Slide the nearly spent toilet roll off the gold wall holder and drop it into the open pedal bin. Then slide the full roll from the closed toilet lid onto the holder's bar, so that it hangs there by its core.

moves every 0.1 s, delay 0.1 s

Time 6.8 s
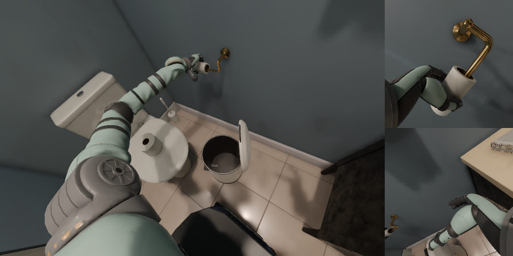C554 R571560272443534575580544541081t513490603i518589604m503590605e613558169 L478601409509588547447544427045t513488604i518431605m504430605e412566316

L465497521
L464496513
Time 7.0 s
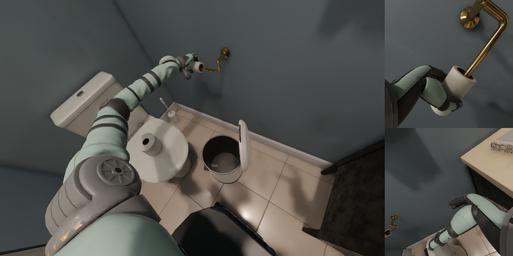C554 R571560272443534575580544541081t513490603i518589604m503590605e613558169 L470601414509588546447544427045t513488604i518431605m504430605e412562317

L465497501
L473501478
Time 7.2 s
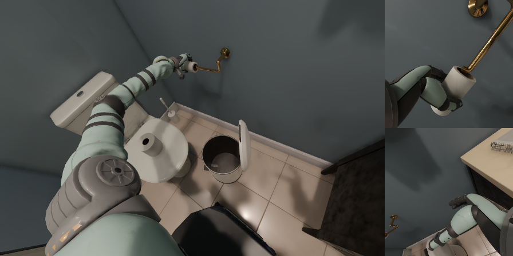C554 R571560272443534575580544541081t513490603i518589604m503590605e613558169 L462600416509588547447544427045t513488604i518431605m504430605e410558317

L485506458
L501513453499501499500
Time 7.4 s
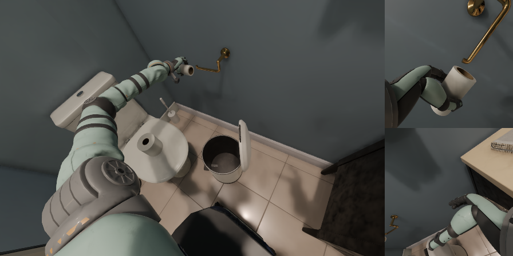C554 R571560272443534575580544541081t513490603i518589604m503590605e613558169 L457602410509588547447544427045t513488604i518431605m504430605e404555314

L514520455499502498500
L521524457500502497500
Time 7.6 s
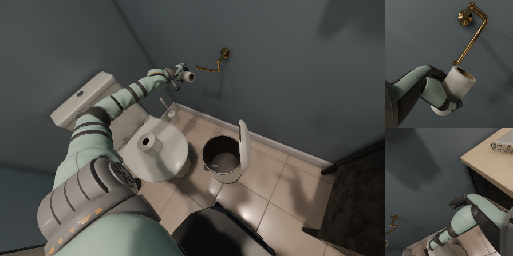C554 R571560272443534575580544541081t513490603i518589604m503590605e613558169 L459605401510588546446544428045t513488604i518431605m504430605e398558309

L522525458500501497500
L520526459499501497500t502489499
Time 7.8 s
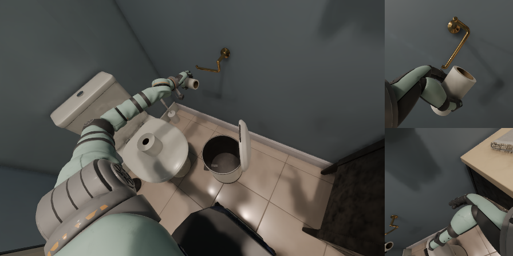C554 R571560272443534575580544541081t513490603i518589604m503590605e613558169 L463611391512588546447545428045t513488604i518431605m504430605e395567303

L519526459499502498500
L518528459499502498500
